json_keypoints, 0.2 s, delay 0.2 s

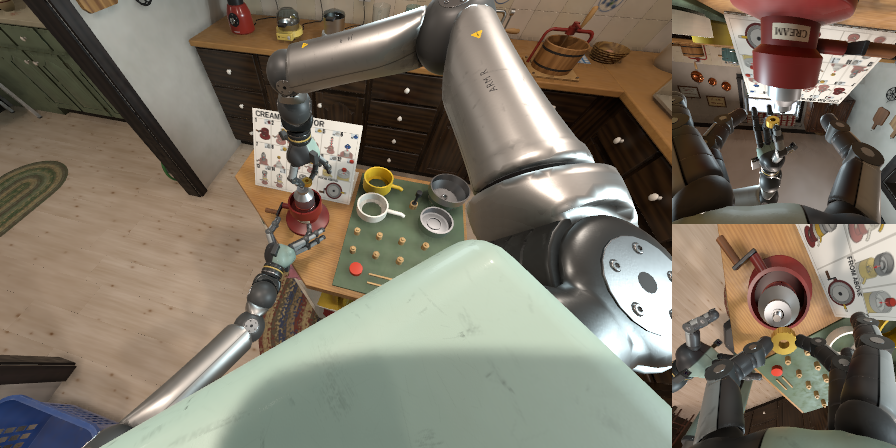R 591 -190 223, 0 0 -100, 31 -95 0, 23, tips 0 -21 144, 23 80 145, 0 19 146, -23 78 145. L 521 -98 128, 73 -68 0, 68 73 -1, 88, tips 0 54 145, 23 -102 129, 0 -52 147, -23 -102 129. Base. Head -29 57. Camera 116 -34 738, 47 -26 -84, -48 -88 0
{"right": {"points": [591.9, -189.4, 342.9, 584.7, -169.3, 222.8, 598.1, -210.0, 222.9], "thumb": [0.0, -21.1, 143.9], "index": [23.0, 79.8, 144.6], "middle": [0.0, 19.4, 145.9], "ring": [-23.0, 77.9, 145.3]}, "left": {"points": [433.5, -15.5, 128.3, 557.9, -58.2, 128.0, 484.2, -136.9, 129.0], "thumb": [0.0, 53.6, 145.2], "index": [23.0, -102.2, 129.4], "middle": [0.0, -51.8, 146.6], "ring": [-23.0, -102.2, 129.4]}, "base": [0.0, 0.0, 0.000], "head": [-0.500, 1.001]}

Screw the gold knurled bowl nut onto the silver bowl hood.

{"right": {"points": [607.5, -175.4, 331.5, 602.4, -161.7, 211.6, 612.3, -188.1, 211.5], "thumb": [0.0, -2.0, 135.7], "index": [23.0, 80.2, 144.4], "middle": [0.0, -10.7, 131.9], "ring": [-23.0, 78.5, 144.9]}, "left": {"points": [433.8, -15.0, 128.4, 558.3, -57.7, 128.0, 484.4, -136.5, 129.0], "thumb": [0.0, 53.8, 145.1], "middle": [0.0, -52.2, 146.5]}}
